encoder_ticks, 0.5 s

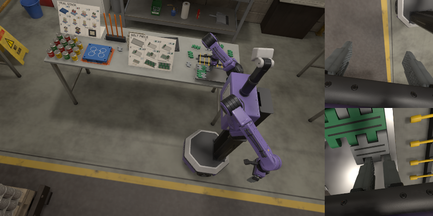R joints 122 23 -61 124 95 -46 57, 159 -559 57, 0 0 -100, 0 -100 0, 20. L joints 148 -8 -123 136 48 -84 53, -7 473 355, 0 0 -100, -29 -96 0, 94. Torso joints 829. Base. Camera 552 822 1525, 1 -51 -86, -99 -13 7
3437,2310,1353,3453,3127,1519,2699,20,3734,1957,649,3592,2591,1097,2652,94,829,0,0,2048

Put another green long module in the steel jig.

3474,2276,1242,3473,3071,1431,2805,20,3735,1957,647,3593,2590,1098,2650,94,829,0,0,2048
